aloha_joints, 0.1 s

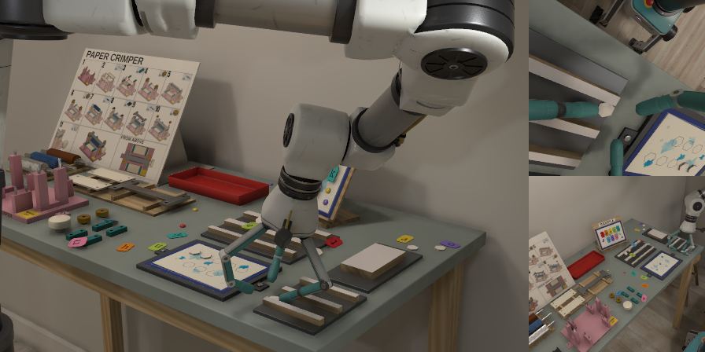R joints 86 54 -121 106 -89 45 134, 406 -146 -5, -2 30 -95, -5 95 30, 46, tips 0 -29 167, 26 15 168, -26 14 168. Torso joints 453. Base. Camera -344 -830 510, 71 64 -29, 67 -74 0
[1.504, 0.950, -2.120, 1.848, -1.555, 0.779, 2.334, 0.26, 0.000, -0.029, 0.167, 0.026, 0.015, 0.168, -0.026, 0.014, 0.168, 0.453, 0.000, 0.000, 0.000]

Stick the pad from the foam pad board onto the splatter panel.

[1.508, 0.953, -2.118, 1.853, -1.552, 0.783, 2.333, 0.26, 0.000, -0.029, 0.168, 0.026, 0.015, 0.168, -0.026, 0.014, 0.168, 0.453, 0.000, 0.000, 0.000]
